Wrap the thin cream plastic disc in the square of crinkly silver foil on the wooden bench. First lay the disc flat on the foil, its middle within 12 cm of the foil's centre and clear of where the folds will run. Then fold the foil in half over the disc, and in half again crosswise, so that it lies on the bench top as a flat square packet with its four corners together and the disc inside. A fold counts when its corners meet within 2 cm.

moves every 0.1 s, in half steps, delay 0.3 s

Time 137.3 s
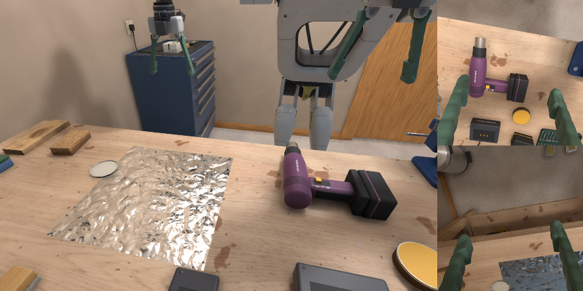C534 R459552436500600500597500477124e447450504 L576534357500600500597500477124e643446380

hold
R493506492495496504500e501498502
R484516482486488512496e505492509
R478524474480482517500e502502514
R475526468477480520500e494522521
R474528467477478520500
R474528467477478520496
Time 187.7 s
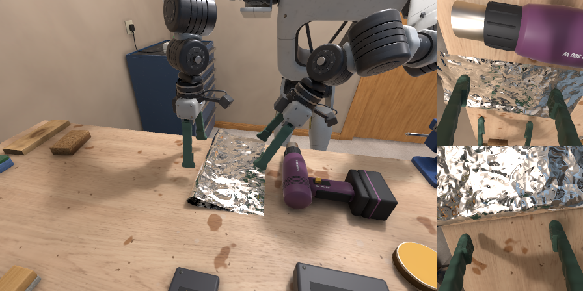C534 R482589372500600500481500402122e462475432 L526585366454588508478497402124e627523385

hold
hold
hold
Le503488492
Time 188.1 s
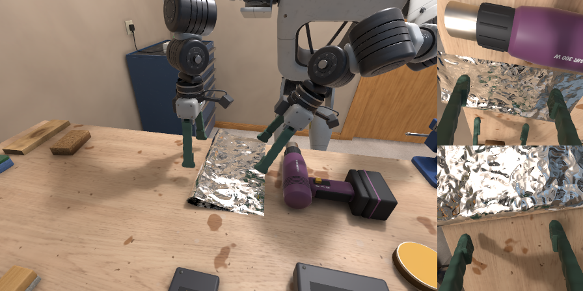C534 R482589372500600500481500402122e462475433 L526585363455589510479500402124e626521385

Le507480486
Le507478486
Le505480488
Le505478488
Le505480488
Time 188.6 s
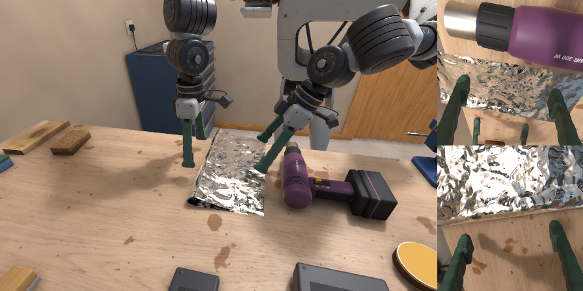C534 R482589372500600500481500402122e462475433 L526586363455589509480500402124e627519384

R500502500 L500500500e506482489
R503512500 L500512500e503492495
R504524499 L500522500
R504532499 L501530502
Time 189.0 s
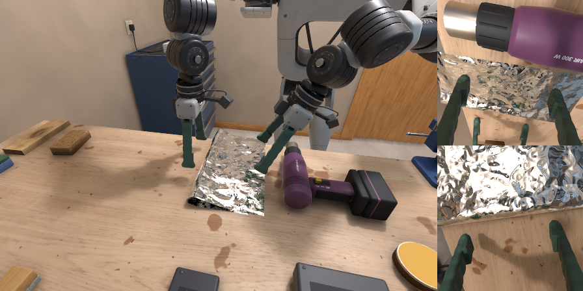C534 R482589372500600500481500402122e462475432 L526586363455589509480500402124e628514381

R503532500 L502530499
R502520499 L502530499
L500526500
R500500500 L491518502
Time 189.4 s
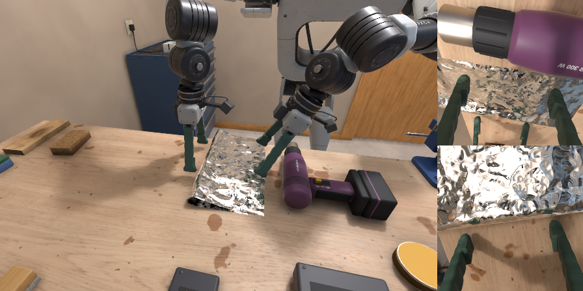C534 R483593372500600500481500402122e462477431 L526590364455589510480500402124e629515381

L483506504500500503500
L478500505501500504500
L477500504501500504500
L478500505501500504500
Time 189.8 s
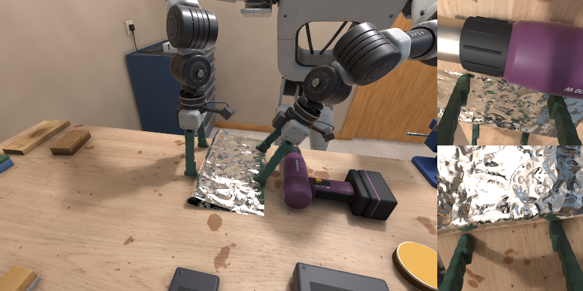C534 R483596372500600500481500402122e462479431 L527595363455589510480500402124e627517383

L478500505501500504500
L477500507502500506500
L477500504501500504500
L486500502500500503500
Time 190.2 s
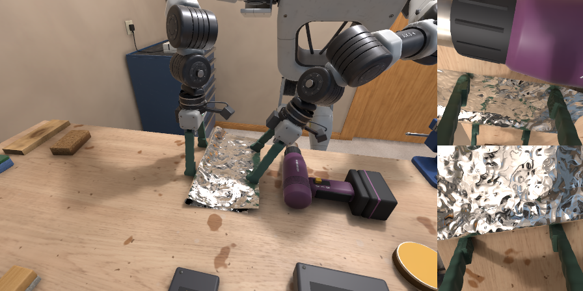C534 R483596372500600500481500402122e462479431 L522595364453588510480500402124e625517384

hold
L498502501
R502500499
hold
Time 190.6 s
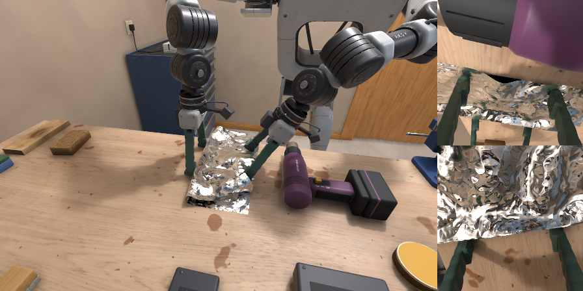C534 R483596372500600500481500402122e462479431 L517595365450586510480500402124e622516386

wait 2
R490500501
R480500504
R474500507
R475500505
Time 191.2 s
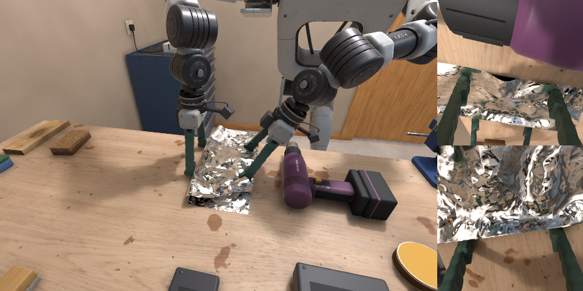C534 R483596372500600500480500402122e462479431 L517595365450586510480500402124e622517386

R484500503
hold
hold
R500500500
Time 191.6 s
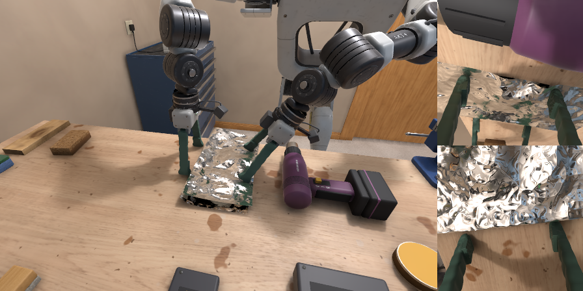C534 R478596373500600500481500402122e461479433 L517595365450586510480500402124e622516386

R500496500
R500480500
R500464500
R511458498500502500500
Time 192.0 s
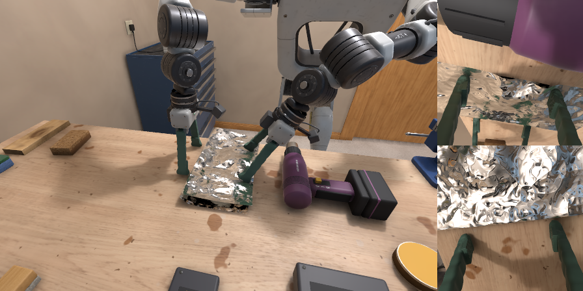C534 R477596373500600500481500402122e460479433 L517595365450586510480500402124e622516386

R525462495
R540482492500504500500
R546502489500506500500
R533518493
